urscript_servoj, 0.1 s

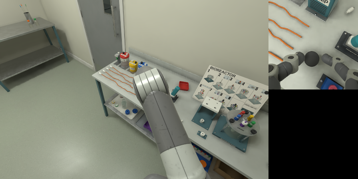R joints -41 57 -24 79 8 19 99, 793 297 113, 55 3 -84, 12 -99 4, 35, tips 0 -30 175, 30 124 158, 0 28 178, -30 122 159. Torso joints 787. Base. Camera 17 179 878, 67 20 -71, 28 -96 0
servoj([-0.7208, 0.9930, -0.4119, 1.3829, 0.1428, 0.3401, 1.7301])
rq_move(196)
set_thumb([0.000, -0.030, 0.175])
set_index([0.030, 0.124, 0.158])
set_middle([0.000, 0.028, 0.178])
set_ring([-0.030, 0.122, 0.159])
set_torso([0.787])
set_base([0.000, 0.000, 0.0000])

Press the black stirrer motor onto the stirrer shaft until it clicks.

servoj([-0.7173, 1.0271, -0.4045, 1.3802, 0.1596, 0.3041, 1.7413])
rq_move(165)
set_thumb([0.000, -0.040, 0.175])
set_index([0.030, 0.124, 0.157])
set_middle([0.000, 0.037, 0.178])
set_ring([-0.030, 0.126, 0.156])
